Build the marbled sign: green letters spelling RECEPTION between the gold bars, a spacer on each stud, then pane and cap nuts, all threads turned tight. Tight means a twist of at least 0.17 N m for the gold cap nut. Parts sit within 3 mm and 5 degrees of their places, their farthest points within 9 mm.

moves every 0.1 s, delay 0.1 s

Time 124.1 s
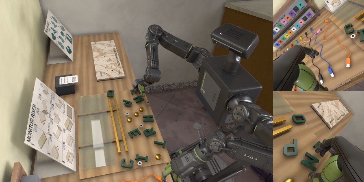C541 R508727508499600500450500587053t515513624i524581625m506581625r490540566l478539560e530655554 L542707364500600500598500521096t515512623i523394624m506394625r490460567l478461560e639662339

R501510502500501500500e503507510
R501506499
R501502499
hold
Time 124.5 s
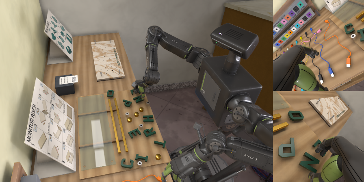C541 R508730509499600500451500587053t515513624i524581625m506581625r490540566l478539560e530656555 L542707364500600500598500521096t515512623i523394624m506394625r490460567l478461560e639662339

hold
R500503499
R499506500
R498510500
R498512500
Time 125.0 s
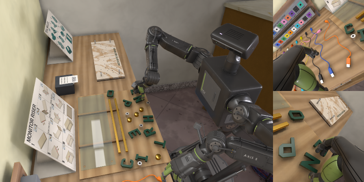C541 R507732510499600500451499587053t515513624i524581625m506581625r490540566l478539560e529657554 L542707364500600500598500521096t515512623i523394624m506394625r490460567l478461560e639662339

R499512500501499501500
R501511499
R502508499500500500500
R501505499
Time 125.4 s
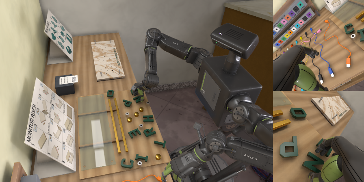C541 R506737510499600501451499587053t515513624i524581625m506581625r490540566l478539560e528660554 L542707364500600500598500521096t515512623i523394624m506394625r490460567l478461560e639662339

hold
hold
hold
Rt500506500i500495500m500495500
hold
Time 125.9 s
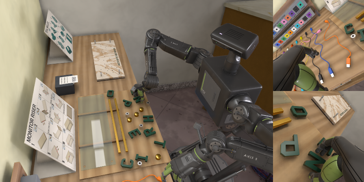C541 R506738510499600501451499587051t515514625i523579625m506580625r490540566l478539560e528660554 L542707364500600500598500521096t515512623i523394624m506394625r490460567l478461560e639662339

Rt500506500i500495500m500495500
Rt500504500i500495500m500496500
Rt500504500i500495500m500496500
Rt499500500i500495500m500496500
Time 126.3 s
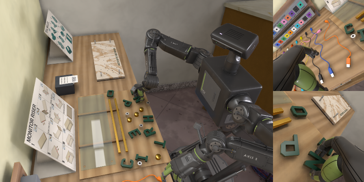C541 R506738510499600501451499587039t515519625i524573626m506574625r490540566l478539560e528660554 L542707364500600500598500521096t515512623i523394624m506394625r490460567l478461560e639662339

Rt500501500i500499500m501500500
Rt501512498i500495499m500496499r500500499l501500499
Rt502524494i499491497m500492497r500500497l501500497
Rt503530491i498486496m499487496
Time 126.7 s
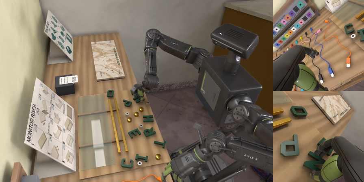C541 R506738510499600501451499587037t515521624i524572625m506573625r490540565l479539558e528660554 L542707364500600500598500521096t515512623i523394624m506394625r490460567l478461560e639662339

Rt503528492r500500497l501500497
Rt503528492i499484497m499486496r500500497
Rr500500497l500500498
Rr500500497l500500498
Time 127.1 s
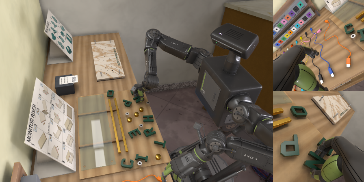C541 R506738510499600501451499587036t515521624i524572626m506572625r491540561l479539555e528660554 L542707364500600500598500521096t515512623i523394624m506394625r490460567l478461560e639662339

hold
Ri498485496r500501497l500501498 L501502499500501500500t500489501i500515501m500512500
L496504502500502500500
L487507507501503500500t500487501i500512500m500512500e479480500
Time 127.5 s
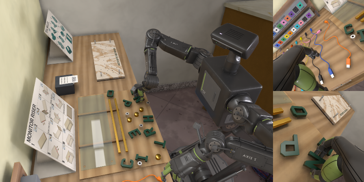C541 R506738510499600501451499587035t515521624i524572626m506572625r491541558l479540553e528660554 L541708365500600499598500520083t515503624i523407626m506403625r490460567l478461560e636665338

Rt503529491r499501499l500501499 L479509514501505500500t500489500m500510500e470447509
L473510520500507500500t500495500i501504500m500505500e458438515
L466512523501508501500t500496500m500505500e449453515
Rr500501499l500501499 L461514525501508501500t500493500i500505500m500503500r500500499l501500499e442466516
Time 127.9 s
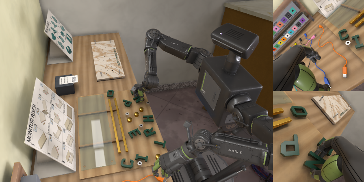C541 R506738510499600501451499587035t515521624i524572626m506572625r490541557l478541552e528660554 L528712373500600500599500511067t515495624i524413625m506412625r490460567l478461560e621647342

L459515526501509501500t500498500i500501500m500502500l501500500
L458515527501509501500
L457514527501509501500
L457514528501509501500
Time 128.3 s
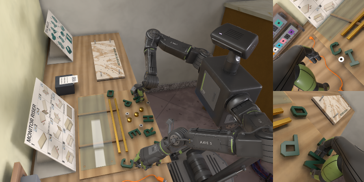C541 R506738510499600501451499587035t515521624i524572626m506572625r490542556l478542551e528660554 L509718385501600501600499498063t515492624i524414625m506414625r490460566l479461560e597640349

L459515527500509502500
L462515524500509502500e452508523
L471517518501507501500e462511518
L482518511501504501500e471509516
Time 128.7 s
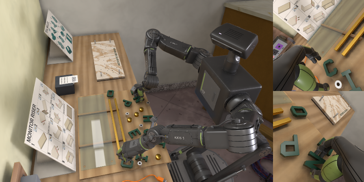C541 R506738510499600501451499587035t515521624i524572626m506572625r490542556l478542551e528660553 L493725396500600501599500486063t515492624i524414625m506414625r490460566l479461560e579644357

L492515505
L498511500
L500505498
L501502498
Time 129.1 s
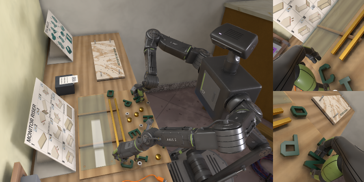C541 R506738510499600501451499587035t515521624i524572626m506572625r490542556l478542551e528660553 L491730397499600502599501484063t515492624i524414625m506414625r490460566l479461560e576646358

hold
hold
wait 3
L500499498
hold
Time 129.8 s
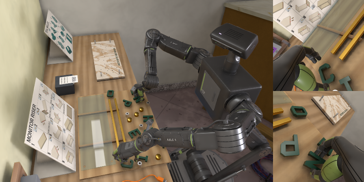C541 R506738510499600501451499587035t515521624i524572626m506572625r490542556l478542551e528660554 L491730397499600501599501484063t515492624i524414625m506414625r490460566l479461560e576646358

hold
hold
L501504499
L500507499499500500500
L500511499
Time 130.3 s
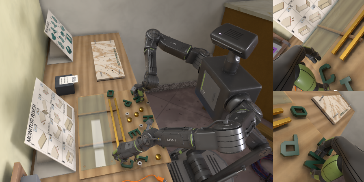C541 R506738510499600501451499587035t515521624i524572626m506572625r490542556l478542551e528660554 L491731397499600501599501484063t515492624i524414625m506414625r490460566l479461560e575647359

L500513499
L501513499
L501512499
L501508499
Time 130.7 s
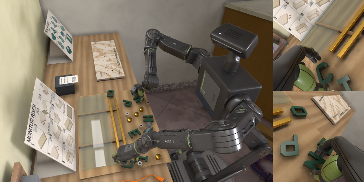C541 R506738510499600501451499587035t515521624i524572626m506572625r490542556l478542551e528660554 L491736397499600500599501484063t515492624i524414625m506414625r490460566l479461560e573649359

L500505499
hold
L501501499
hold
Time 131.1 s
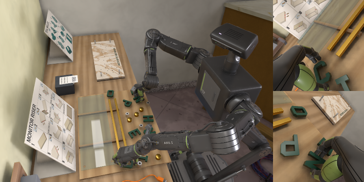C541 R506738510499600501451499587035t515521624i524572626m506572625r490542556l478542551e528660554 L491738397499600500599501484063t515492624i524414625m506414625r490460566l479461560e572649359

hold
Lt500496500i500505500m500505500
hold
Lt500496500i500505500m500505500
Lt500496500i500505500m501505500
Lt500499500i500501500m500501500
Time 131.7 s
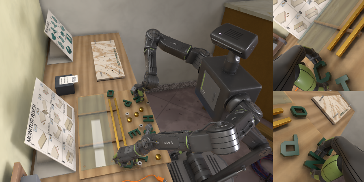C541 R506738510499600501451499587035t515521624i524572626m506572625r490542556l478542551e528660554 L491738397499600500599501484055t515490625i524420625m506420626r490460566l479461560e572649359

Lt501489499i499504500m500504499r500500499l500500499
Lt501477497i499509499m500509498r500500497l500500497
Lt502470494i499514498m500514496
Lr500500497l501500497
Lt502470494i499517497m499516496r500500497
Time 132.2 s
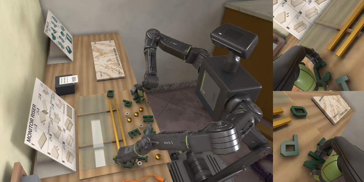C541 R506738510499600501451499587035t515521624i524572626m506572625r490542556l478542551e528660554 L491738397499600500599501484052t515487624i524420625m506420625r490460563l479461557e572649359

Lr500500497l501499498
Lr500500497l500500498
hold
R501498499 L501498499i498515498r500499497l500500498
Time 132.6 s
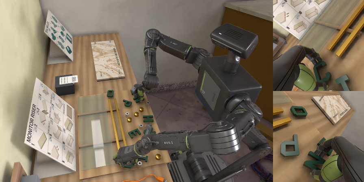C541 R506738510499600501451499587035t515521624i524572626m506572625r490542556l478542551e528660554 L491738397499600500599501484052t515487624i524421625m506420625r491460560l479460554e572649359

R501494499 L501494499
R501488499 L501488499
R501481499 L501480499r499499499l500499499e502491503
R501476499 L501475499e505494499
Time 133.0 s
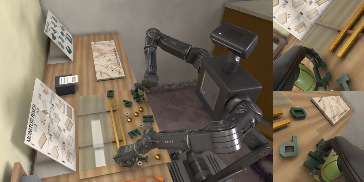C541 R506734510499600501451499587035t515521624i524572626m506572625r490542556l478542551e529658555 L491734397499600501599501484052t515487624i523420625m506420625r491459557l479460553e574647359

R501474498 L501474499e504495499
R501479498 L501478499r500499499l500499499
R501485499 L501485499
R501492500 L501493499
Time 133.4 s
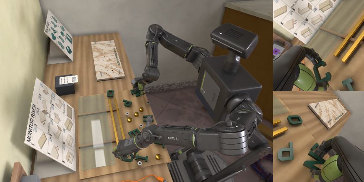C541 R506724510499600501451499587035t515521624i524572626m506572625r490542556l478542551e531653556 L491724397499600501599501484052t515487624i523420625m506420625r490458556l478459552e578646357

L500497499
Rt502528492r500501500
hold
hold
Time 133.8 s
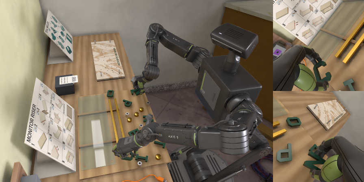C541 R506723510499600501451499587035t515521624i524572626m506572625r490543556l478542551e531653556 L491722397499600501599501484052t515487624i523420625m506420625r490458556l478458551e578645357

B500498500
B501494500
L501500499 B502488500
B503481500
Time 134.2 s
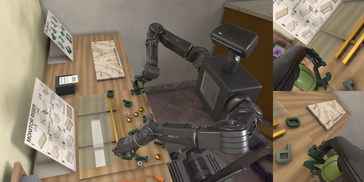C541 R505722512499600501451499587035t515521624i524572626m506572625r490543556l478542551e531653559 L490723399499600501599501484052t515487624i523420625m506420625r490458556l478458551e577645359

B504474500
B505468500
B505463500
B506458501
